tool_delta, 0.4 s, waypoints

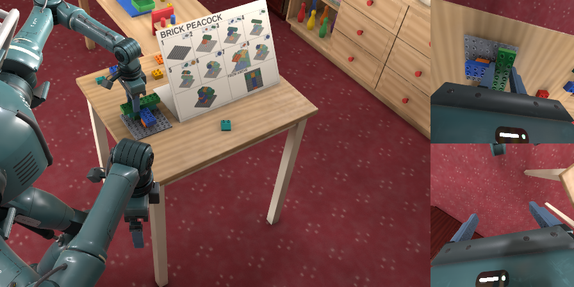R -115 864 562, 0 100 0, -6 0 100, 110. L -203 1015 1090, 1 100 1, -53 0 85, 31. Base. Camera 1077, 4 74 68, 100 -6 0

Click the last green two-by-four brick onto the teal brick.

R499501500500500500500 L500500499499501500514 B500500500
